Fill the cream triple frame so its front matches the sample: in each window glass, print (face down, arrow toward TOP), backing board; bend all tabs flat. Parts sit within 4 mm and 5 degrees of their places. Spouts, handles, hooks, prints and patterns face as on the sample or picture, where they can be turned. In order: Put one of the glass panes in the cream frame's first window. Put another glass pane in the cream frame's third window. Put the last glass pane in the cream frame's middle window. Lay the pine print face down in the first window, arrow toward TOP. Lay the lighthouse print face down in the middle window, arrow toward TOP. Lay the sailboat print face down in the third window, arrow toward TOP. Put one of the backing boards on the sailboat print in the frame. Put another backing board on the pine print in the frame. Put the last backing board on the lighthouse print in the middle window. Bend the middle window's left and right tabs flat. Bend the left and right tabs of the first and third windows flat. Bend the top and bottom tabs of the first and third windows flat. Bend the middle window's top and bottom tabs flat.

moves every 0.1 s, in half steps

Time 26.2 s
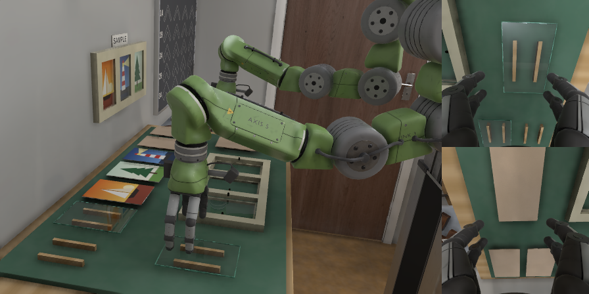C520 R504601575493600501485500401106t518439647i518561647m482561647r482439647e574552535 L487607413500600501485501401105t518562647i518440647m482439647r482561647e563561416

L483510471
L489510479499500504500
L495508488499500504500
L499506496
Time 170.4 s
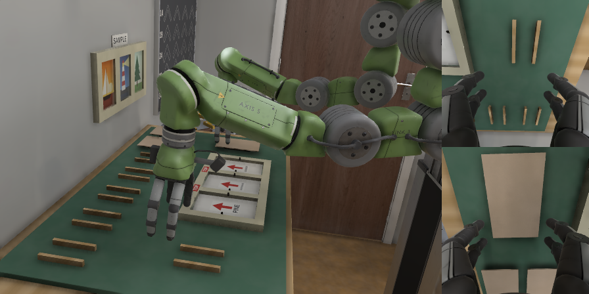C520 R508611572503600499485500401105t518439647i518560647m482561646r482439646e573562535 L479601414493600501485500401107t518562647i518439647m482438647r482562647e559555416

R501518498
R501522498
R502522499
R502516499
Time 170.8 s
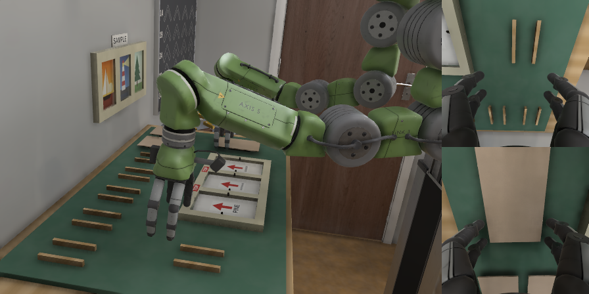C520 R508615572503600500485500401105t518439647i518560647m482561646r482439646e573564535 L479601414494600501485500401107t518562647i518439647m482438647r482562647e559555416

R502510499
hold
R502502501
hold
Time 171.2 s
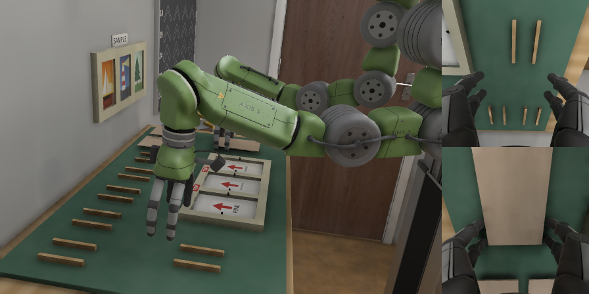C520 R508617572503600500485500401105t518439647i518560647m482561646r482439646e573565534 L479601414494600501485500401107t518562647i518439647m482438647r482562647e559555416

Rt500505499i500496499m500494500r500506500
Ri500496499
Rt500504500i500495500m500494500r500506500
Rt500497500i500499500m500499500r500506500
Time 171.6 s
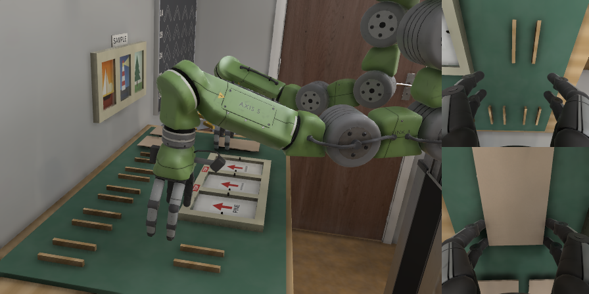C520 R508617572503600500485500401098t518443646i518557646m482557646r482443646e573565535 L479601414494600501485500401107t518562647i518439647m482438647r482562647e559555416

R502498499t500501501i500493501m500494501r500506501
Rt500503501i500491501m500491501r500508501
R502494499t500504501i500491501r500508501
R502490499r500509501
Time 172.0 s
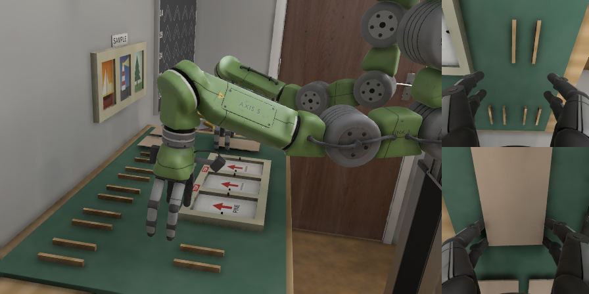C520 R508617572503600500485500401097t518443647i518555646m482555646r482443646e573564534 L479601414494600501485500401107t518562647i518439647m482438647r482562647e559555416

R502480499m500493501
R502468499
R502464501
R502472501i500493501
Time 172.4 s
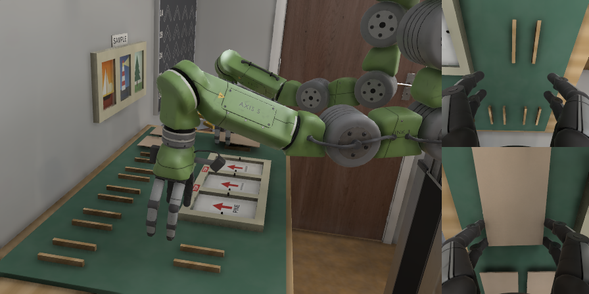C520 R508611572503600500485500401097t518443647i518555647m482555647r482443646e573562535 L479601414494600501485500401107t518562647i518439647m482438647r482562647e559555416

R502484499
hold
hold
hold
